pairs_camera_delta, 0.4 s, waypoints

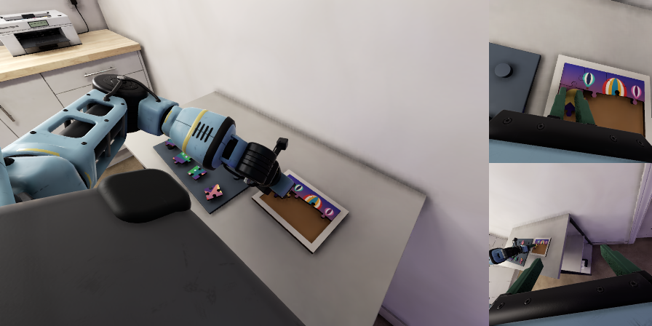R 444 219 -14, 10 -9 99, 85 52 -4, 110. L 112 68 605, 42 33 85, 66 53 -53, 18. Base. Head 44 45. Camera 502, 0 -71 -71

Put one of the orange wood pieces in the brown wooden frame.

R: position x=+0 y=+0 z=+0 | L: position x=-4 y=-8 z=-13 rotation rx=-0.1 ry=-0.1 rz=+0.0 grip=+36 | base forward=+0 left=+0 turn_left=+0.0
